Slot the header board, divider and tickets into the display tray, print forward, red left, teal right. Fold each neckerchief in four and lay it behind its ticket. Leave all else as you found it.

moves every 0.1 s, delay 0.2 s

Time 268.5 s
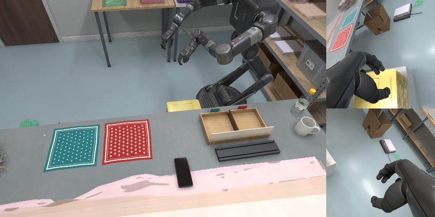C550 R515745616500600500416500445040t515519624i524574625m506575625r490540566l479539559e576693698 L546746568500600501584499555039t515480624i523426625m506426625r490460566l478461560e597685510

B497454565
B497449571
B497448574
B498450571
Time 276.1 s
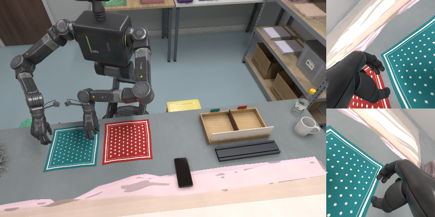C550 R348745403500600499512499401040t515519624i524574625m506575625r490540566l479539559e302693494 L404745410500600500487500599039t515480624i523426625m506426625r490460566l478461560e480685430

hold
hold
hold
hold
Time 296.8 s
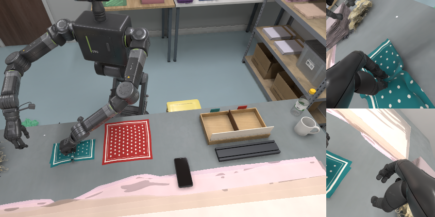C550 R325736392500600500511500401040t515519624i524574626m507575625r490540566l479539559e300686491 L375765394500600500599500512000t514465626i524451625m507450626r490460560l479461554e460688432

L501466501t503478493m498509496l500499499e509476491
L501456501500497500500r499499499l500499499e513469491
L501449501500495500500e513463491
L502445500500492500500i498507497r500499499l500499499e512458492
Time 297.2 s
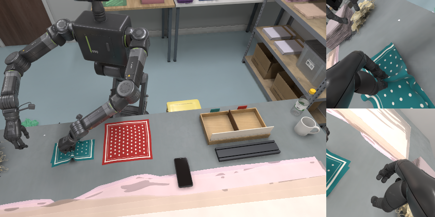C550 R325736392500600500511500401040t515519624i524574626m507575625r490540566l479539559e299686491 L375757394500600500599500513000t514465626i524451625m506450626r490459557l479459552e464679429

L504445501500492500500r500498499e512458494
L510450501501491500500e515462496
L518457501501491500500m500509495e523464499
L529467501500490500500
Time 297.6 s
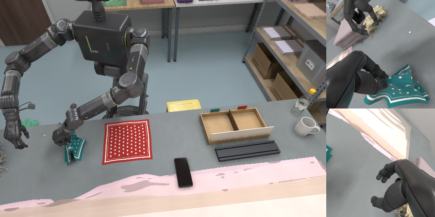C550 R325736392500600500511500401040t515519624i524574626m507575625r490540566l479539559e300685491 L375738394500600500598500522000t514465626i524452625m505450626r490458556l478458551e468666426

L539476500500490500500t503477492
L548486501500490500500
L554493501501490500500e545485508
L557496501500489500500
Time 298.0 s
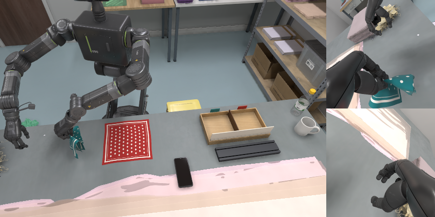C550 R325736392500600500511500401040t515519624i524574626m507575625r490540566l479539559e300686491 L388723394500600500593500537000t514465626i525452625m506450626r490457556l478458551e484651427

L558497500500489500500
L559497500500490500500
L559498500501490500500e545495520
L559497500501489500500e544495523
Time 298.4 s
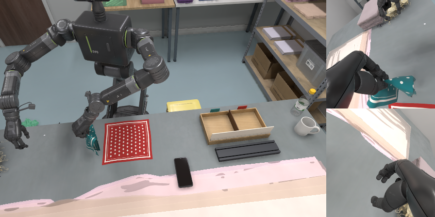C550 R325736392500600500511500401040t515519624i524574626m507575625r490540566l479539559e299686491 L408722394500600499587501549000t514465626i525452625m506450626r490457556l478458551e499647431

L558497501500489499500
L559498501500489499500
L559497501500490500500
L558497500501490500500
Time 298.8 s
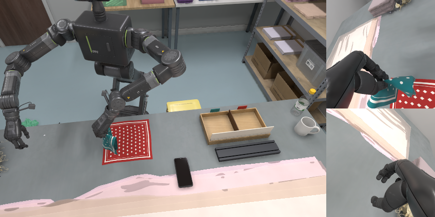C550 R325736392500600500511500401040t515519624i524574626m507575625r490540566l479539559e300686491 L435721394500600500578500563000t514465626i525452625m506450626r490457556l478458551e523647443

L558497500501489499500e535504534
L558498500500489499500e531506534
L558497501500490499500e529508536
L558497501500490500500e526509537
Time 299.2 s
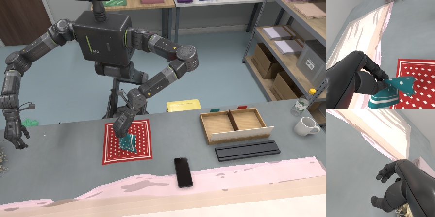C550 R325736392500600500511500401040t515519624i524574626m507575625r490540566l479539559e300685491 L458721393500600500567500574000t514465626i525452625m506450626r490457556l478458551e537650457

L557497500500489500500
L557497500500489500500
L558497501500489499500
L558497501500489499500
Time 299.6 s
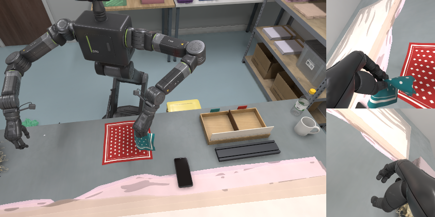C550 R325736392500600500511500401040t515519624i524574626m507575625r490540566l479539559e300686491 L482720393499600500556500583000t514465626i525452625m506450626r490457556l478458551e547654472

L557496500500490500500
L558497500500490500500
L557497500500489500500
L558497501501489499500
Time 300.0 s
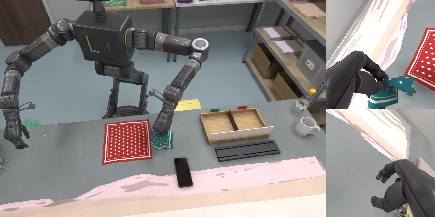C550 R325736392500600500511500401040t515519624i524574626m507575625r490540566l479539559e300686491 L505719392499600500543501590000t513465626i525452625m506450626r490457556l478458551e553659484

L557496501500489499500
L557497501500489499500
L556498501500489500500e501506510
L557498500500490500500e500506507
